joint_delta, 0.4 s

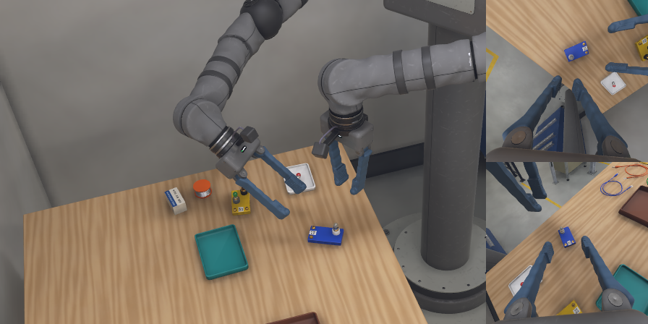R joints 75 11 -71 35 -91 97 -116, 670 5 94, -18 75 -64, 97 23 0, 62. L joints 103 23 -108 82 -105 95 23, 592 102 134, 0 0 -100, -7 -100 0, 24. Camera 1513 827 1277, -49 -55 -67, -66 74 -12

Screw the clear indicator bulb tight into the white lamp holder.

R502499499496501504496500 L501499500500502503498500
